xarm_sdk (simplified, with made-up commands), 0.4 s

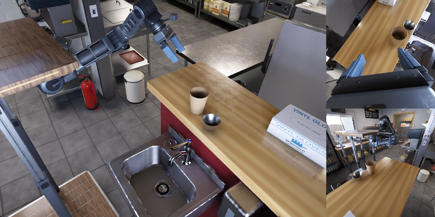R 759 -415 1448, 32 -58 -75, -84 -54 6, 94. Camera 151 -1045 1915, 48 57 -67, 77 -64 0
arm.set_servo_cartesian([759.1, -415.3, 1448.2, 175.6, -41.2, -54.7])
arm.set_gripper_position(850)

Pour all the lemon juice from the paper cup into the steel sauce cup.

arm.set_servo_cartesian([734.2, -513.7, 1427.5, 178.4, -38.7, -61.4])
